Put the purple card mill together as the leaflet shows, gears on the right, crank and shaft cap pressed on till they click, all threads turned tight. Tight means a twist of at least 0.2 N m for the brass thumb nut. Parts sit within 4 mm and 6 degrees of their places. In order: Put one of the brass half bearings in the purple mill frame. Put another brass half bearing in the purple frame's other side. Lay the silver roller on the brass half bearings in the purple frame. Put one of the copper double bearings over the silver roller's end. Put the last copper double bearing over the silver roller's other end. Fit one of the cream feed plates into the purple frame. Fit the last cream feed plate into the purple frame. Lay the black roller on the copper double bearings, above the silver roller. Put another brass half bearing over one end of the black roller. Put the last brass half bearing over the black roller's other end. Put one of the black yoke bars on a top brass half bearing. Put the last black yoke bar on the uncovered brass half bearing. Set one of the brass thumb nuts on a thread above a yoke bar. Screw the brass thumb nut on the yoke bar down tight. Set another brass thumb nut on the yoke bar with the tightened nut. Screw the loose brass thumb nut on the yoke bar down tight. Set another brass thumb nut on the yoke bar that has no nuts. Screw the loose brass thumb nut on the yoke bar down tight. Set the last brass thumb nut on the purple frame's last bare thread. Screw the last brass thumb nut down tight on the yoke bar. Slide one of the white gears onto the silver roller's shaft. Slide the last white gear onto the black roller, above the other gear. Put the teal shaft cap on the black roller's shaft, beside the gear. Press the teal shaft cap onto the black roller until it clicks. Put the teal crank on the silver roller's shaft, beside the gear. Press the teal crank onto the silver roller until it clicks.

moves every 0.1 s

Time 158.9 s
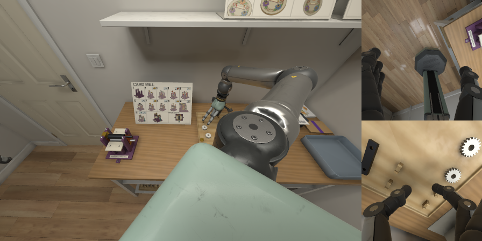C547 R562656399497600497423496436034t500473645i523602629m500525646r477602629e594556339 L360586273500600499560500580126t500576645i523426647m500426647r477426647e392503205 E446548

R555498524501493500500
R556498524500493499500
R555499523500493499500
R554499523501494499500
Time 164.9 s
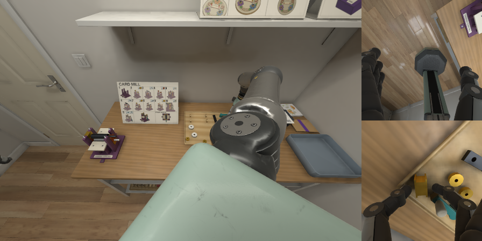C547 R603669416498600498434497425034t500473645i523602629m500525646r477602629e578561353 L360586273500600499560500580126t500576645i523426647m500426647r477426647e392503204 E446548

R500499498
hold
Rt500501500
Rt500504500m500496500
R500499498500501500500
Rt500504500
Rt500504500m500496500
Rt500504500
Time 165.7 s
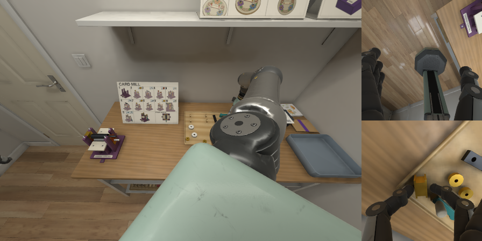C547 R603669416498600498434497425024t500478645i523602629m500520646r477602629e578562353 L360586273500600499560500580126t500576645i523426647m500426647r477426647e392503204 E446548

Rt500504501m500496501
Rt500504500m500496500
Rt500499500m500496500
Rm500495500
Rt500504498m500495498
Rt500512496i500496503m500485494r500495504
Rt500519493i500494505m500477489r500494505
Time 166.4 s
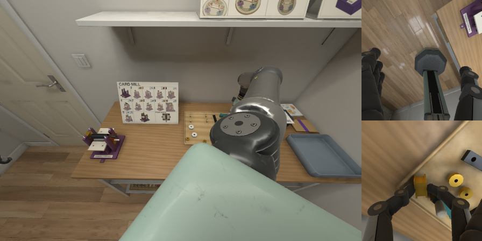C547 R603669416498600498434497425017t500481644i523602630m500515646r477602630e578562353 L360586273500600499560500580126t500576645i523426647m500426647r477426647e392503204 E446548

Rt500519493i500494505m500475488r500494505
Ri500494505r500494505
R500496498i500494505m500475487r500494505
R500487498i500493505r500493505
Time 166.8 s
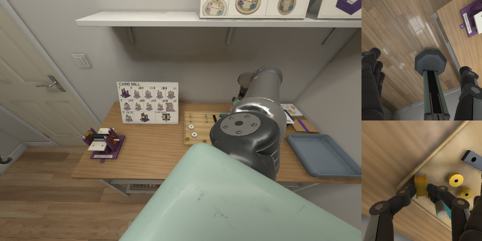C547 R603669416498600497434497425015t500483644i523595636m500515646r477595636e578561352 L360586273500600499560500580126t500576645i523426647m500426647r477426647e392503204 E446548

R498477496500499500500i500493504r500493504
R489477484500495500500i500493504r500494504
R477482472500490501500i500493504r500494504
R469489462500487501500i500493504r500493504e535487467
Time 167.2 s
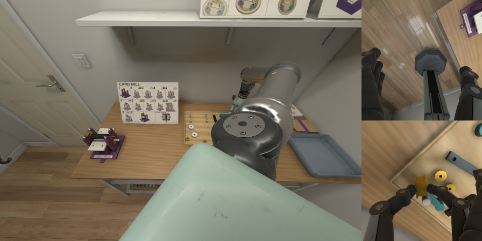C547 R598661410498600498440497420015t500483644i523586641m500515646r477587641e588554345 L360586273500600499560500580126t500576645i523426647m500426647r477426647e392503204 E446548

R464494456500485500500i500493504r500496502e531490467
R460496454500483500500i500493503e524493471
R458497454499482501500r500499500
R454497457499482501500r500498501
